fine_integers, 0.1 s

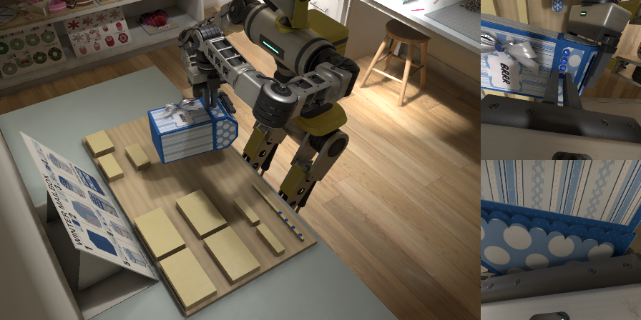R 295 32 139, 19 98 1, 38 -7 -92, 105. L 332 14 226, 0 1 -100, -98 18 0, 9. Base. Camera 854 924 1018, -41 -59 -70, -83 56 2
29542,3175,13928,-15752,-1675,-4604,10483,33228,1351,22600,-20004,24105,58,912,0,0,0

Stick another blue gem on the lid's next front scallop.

29541,3185,13989,-15739,-1677,-4610,7000,33295,1286,22588,-20004,24103,51,2456,-4,-2,-1
